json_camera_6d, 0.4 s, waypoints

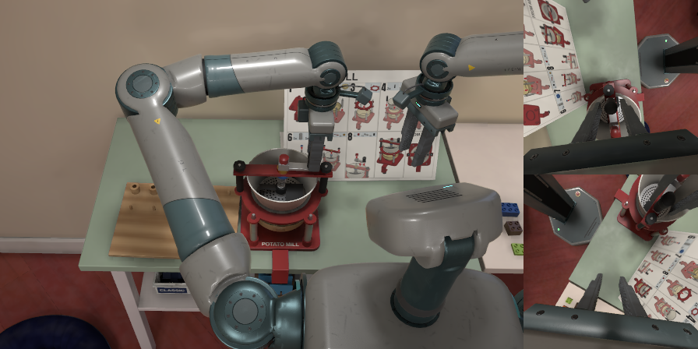R 331 -48 1179, -1 65 76, -40 -70 59, 40. L 117 -39 1206, -1 65 76, -1 76 -65, 44. Base. Camera 1131, 1 -65 -76
{"right": {"position": [0.331, -0.048, 1.179], "rotation": [-0.916, 0.299, -0.267, -0.401, -0.702, 0.588], "gripper": 0.040}, "left": {"position": [0.117, -0.039, 1.206], "rotation": [1.000, 0.016, 0.005, -0.009, 0.759, -0.651], "gripper": 0.044}, "base": [0.000, 0.000, 0.000]}

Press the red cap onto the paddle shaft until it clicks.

{"right": {"position": [0.331, -0.048, 1.179], "rotation": [-0.918, 0.294, -0.267, -0.397, -0.702, 0.592], "gripper": 0.040}, "left": {"position": [0.097, -0.081, 1.143], "rotation": [0.992, 0.103, -0.070, -0.124, 0.752, -0.648], "gripper": 0.047}, "base": [0.000, 0.000, 0.000]}
